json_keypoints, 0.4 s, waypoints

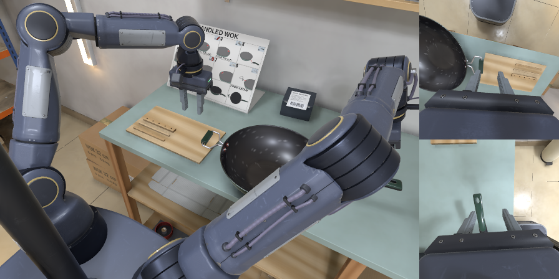R 548 -472 240, 3 -37 -93, -100 -8 0, 61. L 488 54 232, 1 -1 -100, -11 99 -1, 39. Base. Camera -97 -351 746, 64 38 -67, 51 -86 0
{"right": {"points": [544.6, -427.6, 351.5, 588.5, -468.7, 240.2, 508.3, -475.1, 239.9]}, "left": {"points": [487.6, 54.3, 351.8, 484.8, 83.0, 231.6, 491.6, 24.3, 232.0]}, "base": [0.0, 0.0, 0.000]}

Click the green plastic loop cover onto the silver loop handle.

{"right": {"points": [542.1, -430.9, 358.4, 585.5, -472.1, 246.9, 505.3, -478.4, 247.0]}, "left": {"points": [485.2, 57.3, 358.7, 481.9, 86.3, 238.6, 488.7, 27.5, 238.8]}, "base": [0.0, 0.1, 0.000]}
